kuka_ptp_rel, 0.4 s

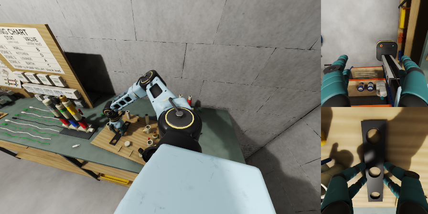R joints 85 63 -121 80 -86 55 21, 463 -426 23, 0 0 -100, -100 8 0, 36, tips 18 -26 130, 19 27 130, -19 27 130, -19 -26 131. L joints 133 77 -95 134 -57 109 -28, 291 260 396, 0 0 -100, 0 -100 0, 112, tips 19 66 131, 19 -66 131, -19 -66 131, -19 66 131. Torso joints 776. Base. Head -74 43. Camera 74 -79 662, 20 -71 -68, -96 -27 0

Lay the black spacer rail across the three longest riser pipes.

R: PTP_REL {A1 5.15, A2 3.33, A3 0.15, A4 4.57, A5 -1.08, A6 4.71, A7 1.11}
R: GRIP(22.0)
L: PTP_REL {A1 -0.24, A2 0.59, A3 -0.20, A4 0.69, A5 -0.42, A6 -0.30, A7 -0.05}
SET_torso({t1 3.7})
